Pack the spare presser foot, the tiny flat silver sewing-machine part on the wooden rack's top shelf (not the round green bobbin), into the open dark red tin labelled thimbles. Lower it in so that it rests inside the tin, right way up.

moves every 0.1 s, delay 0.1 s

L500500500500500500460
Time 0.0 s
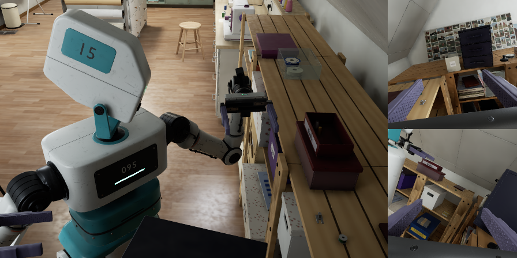C532 R420655384597507521522471407128e346720396 L541643467503507400400505498128e533713538

L502501497501498501460
L506502494502496502460
L511504488503492503460
L517506482505487504460
L519507478506485505466
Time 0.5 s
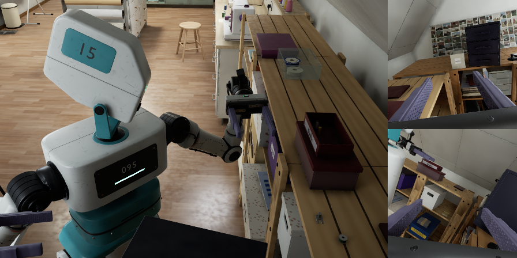C532 R420655384597507521522471407128e346720396 L545645462512511401401501488088e533712540

L519507478506485506500
L519507478507484506500
L519506479507484505500
L519507479506484505500
L519507479506484506500
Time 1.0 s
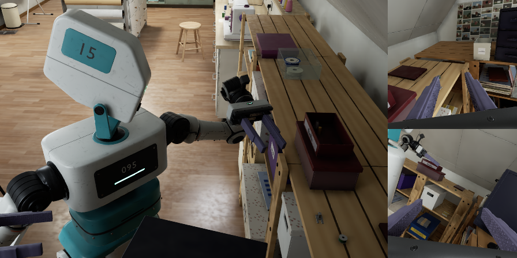C532 R420655384597507521522471407128e346720396 L555648450537526411409494460054e538696549

L519508479506484506500
L519508479506485506500
L519508480506485506500
L518509481506484506500
L518510481507484506500
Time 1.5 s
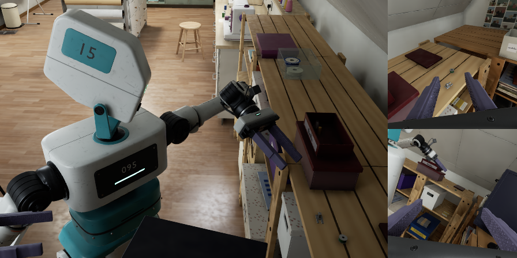C532 R420655384597507521522471407128e346720396 L566653439557542429425491434054e541659555

L518510481507484506500e494428467
L517512482506484505500e495442459
L517514482506485505500
L516514484506485506500
L515517485506485506500
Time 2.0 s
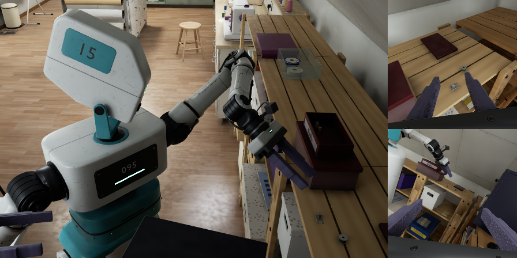C532 R420655384597507521522471407128e346720396 L576660429569556455449494414054e538621537

L513519489506486505500e500482455
L511519492505488504500e506495462
L508515496504491503500e508503473
L504511499503494502500e507505484
L502505501501497501500e504504493
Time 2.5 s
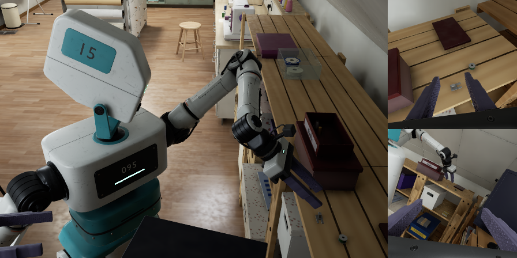C532 R420655384597507521522471407128e346720396 L582669424572565477470500405054e539613515

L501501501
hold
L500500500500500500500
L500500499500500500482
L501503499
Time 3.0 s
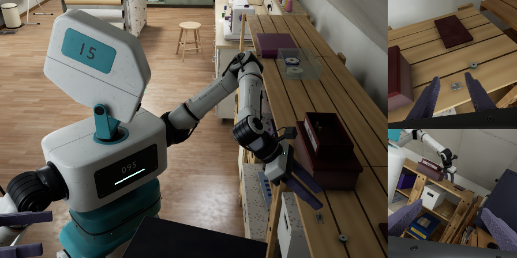C532 R420655384597507521522471407128e346720396 L582670425572566479472500404054e540614513

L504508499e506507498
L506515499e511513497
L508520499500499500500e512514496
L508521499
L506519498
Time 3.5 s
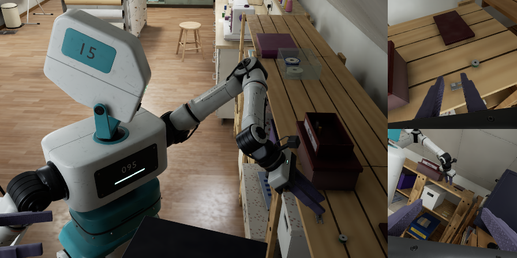C532 R420655384597507521522471407128e346720396 L585677424572566480473500404036e544618512

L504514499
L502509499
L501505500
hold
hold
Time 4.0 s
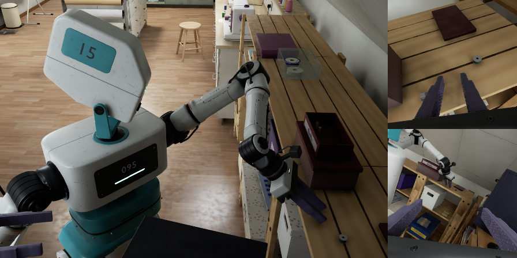C532 R420655384597507521522471407128e346720396 L586683424572566480473500404036e545621510

L500498501
L499492504500498501500
L498485508500496501500
L496478518500494500500
L496478527500491500500
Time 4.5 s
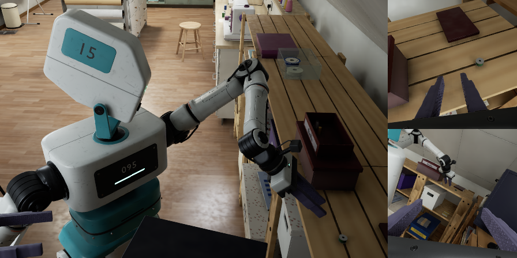C532 R420655384597507521522471407128e346720396 L586678426573566482477500403036e544619511

L498491532500488501500
L501507531501488501500
L504517520501492501500e505507504
L505520509e507510500
L504517502500499500500
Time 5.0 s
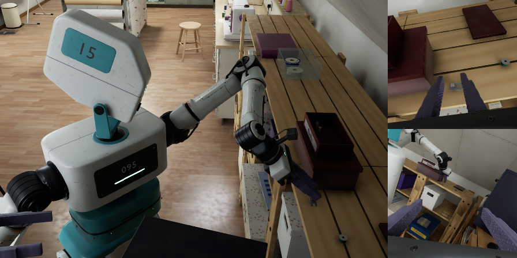C532 R420655384597507521522471407128e346720396 L586679440574567495493500400036e543619517

L502511500
L501505500
hold
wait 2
L500500500500500500464
hold
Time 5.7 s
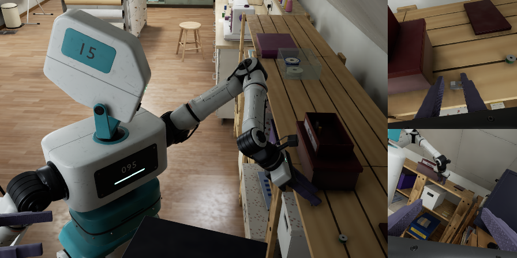C532 R420655384597507521522471407128e346720396 L587683441574567495494500400036e545621517

hold
hold
hold
hold
L500496500
L500490500
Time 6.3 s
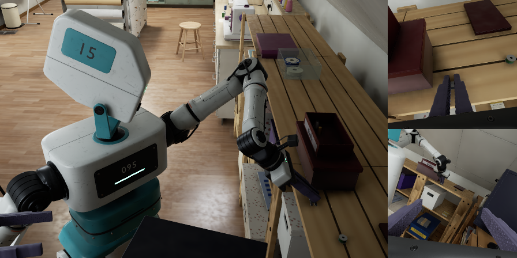C532 R420655384597507521522471407128e346720396 L587683441574567495494500400009e545621517

L500479500
L500466500
L501456502
L503450505500499500500e490490507
L507449511e492493510
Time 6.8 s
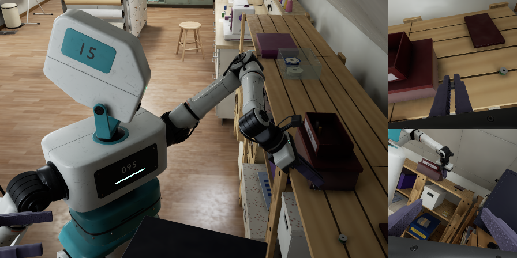C532 R420655384597507521522471407128e346720396 L587665441574567495494500400009e541617519

L513453520e493497516
L518462529500499499500e495503522
L523472537e498510527
L526481542e501516530
L528489545e503521530
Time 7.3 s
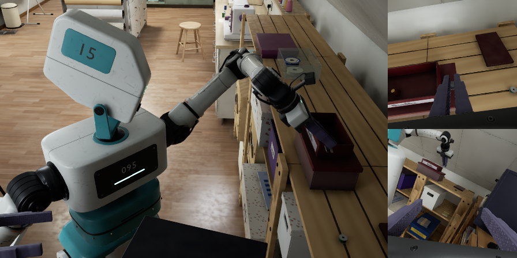C532 R420655384597507521522471407128e346720396 L596644456574567496495499400009e538617529

L527496543
L524501538
L518503530
L512504519
L506503510501499500500
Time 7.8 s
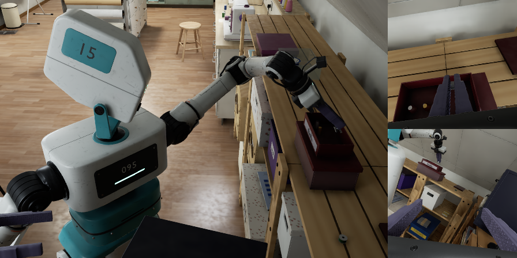C532 R420655384597507521522471407128e346720396 L608644476574567496495499400009e539629544

hold
hold
hold
L500505500
L500510500
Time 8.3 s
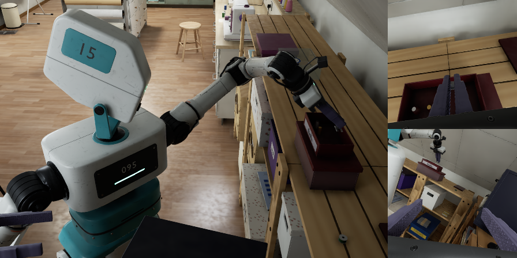C532 R420655384597507521522471407128e346720396 L609644478574567497496500400009e539631545

L500516500
L499521500
L499522500
L500521500
L500518500
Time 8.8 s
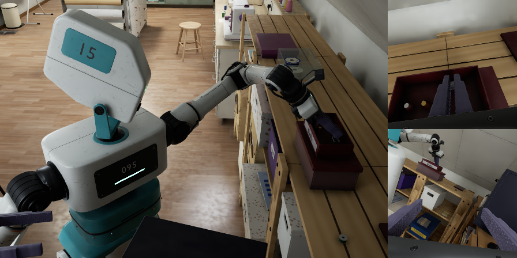C532 R420655384597507521522471407128e346720396 L609654478574567497496500400009e541636547

L499514500
L500509500
L500506500
hold
hold
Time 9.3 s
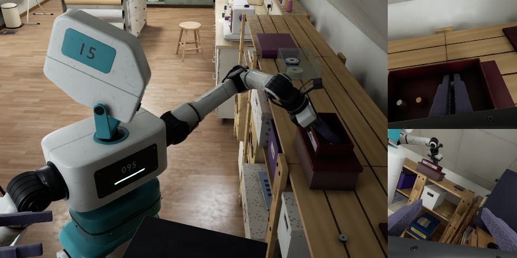C532 R420655384597507521522471407128e346720396 L609660478574567497496500400009e541640549

hold
L500501500500500500521
hold
hold
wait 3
L500496500
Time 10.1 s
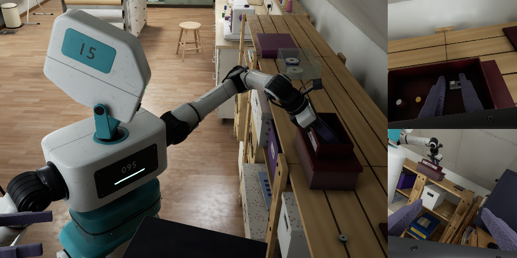C532 R420655384597507521522471407128e346720396 L609660478574567497496500400030e542640549

L500490500e501497497
L498480500
L495470500
L489461500
L483458501
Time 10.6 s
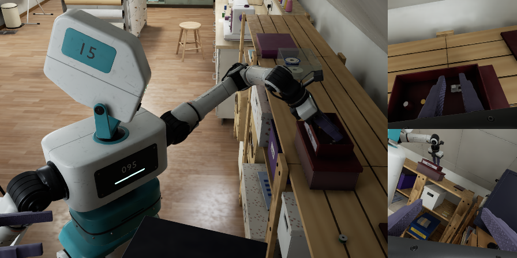C532 R420655384597507521522471407128e346720396 L608652478574567497496500400030e541636547

L479461502
L475466501
L477474501
L483483501
L491492501
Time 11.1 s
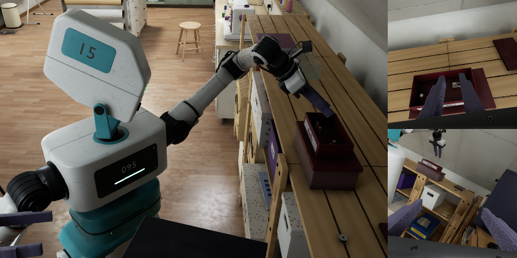C532 R420655384597507521522471407128e346720396 L596632478574567497495500400030e535624545

L497498500
hold
L500500500
hold
hold
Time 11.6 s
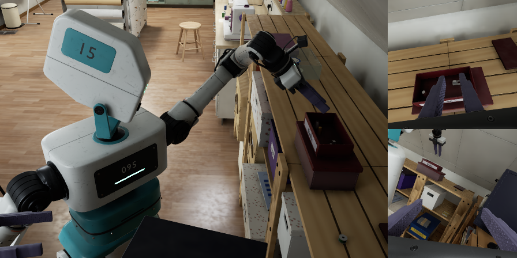C532 R420655384597507521522471407128e346720396 L594630478574567497496500400030e534623545

hold
hold
hold
hold
hold
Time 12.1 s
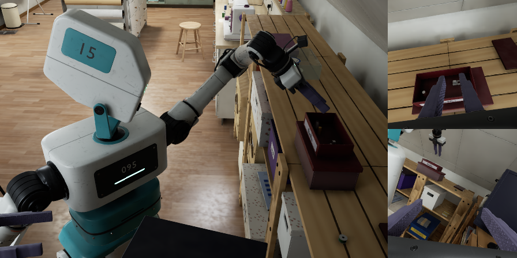C532 R420655384597507521522471407128e346720396 L594630478574567497496500400030e534623545

done
